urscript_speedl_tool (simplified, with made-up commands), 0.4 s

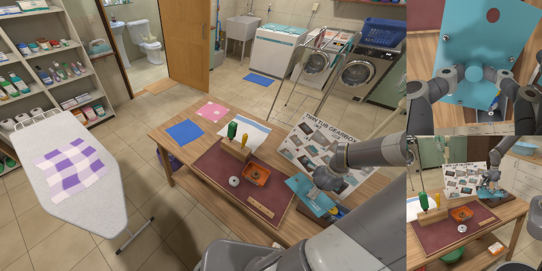R 505 730 354, 3 100 2, 73 -4 68, 21, tips 0 -24 175, 30 95 177, 0 20 177, -30 94 176. Base. Camera 1680, 0 71 70, 100 0 0

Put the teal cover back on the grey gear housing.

speedl(in_tool([-0.224, 0.089, -0.017, 0.02, 0.02, -0.56]), a=5)
rq_move(245)
set_thumb([0.000, 0.000, 0.000])
set_index([0.000, 0.000, 0.000])
set_middle([0.000, 0.000, 0.000])
set_ring([0.000, 0.000, 0.000])
set_base([0.000, 0.000, 0.000])
